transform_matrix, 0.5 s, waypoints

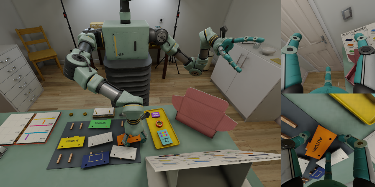R 556 2 27, 0 0 -100, 99 11 0, 77, tips 0 -60 146, 34 20 147, -34 20 147. L 438 488 393, 98 17 -7, 17 -98 7, 142, tips 0 82 147, 71 -41 147, -71 -41 147. Base. Camera 914 -15 627, -76 10 -64, 12 99 1
right matrix: -0.109 0.994 0.003 0.556 0.994 0.109 0.000 0.002 0.000 0.003 -1.000 0.027; gripper: 0.077; thumb: 0.000 -0.060 0.146; index: 0.034 0.020 0.147; middle: -0.034 0.020 0.147
left matrix: 0.058 0.173 0.983 0.438 0.086 -0.982 0.168 0.488 0.995 0.075 -0.072 0.393; gripper: 0.142; thumb: 0.000 0.082 0.147; index: 0.071 -0.041 0.147; middle: -0.071 -0.041 0.147
base: 0.000 0.000 0.000

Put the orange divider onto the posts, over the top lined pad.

right matrix: -0.118 0.993 0.001 0.556 0.993 0.118 -0.001 0.001 -0.001 0.001 -1.000 0.017; gripper: 0.071; thumb: 0.000 -0.052 0.147; index: 0.031 0.018 0.147; middle: -0.032 0.019 0.147
left matrix: 0.058 0.173 0.983 0.438 0.085 -0.982 0.168 0.488 0.995 0.074 -0.072 0.394
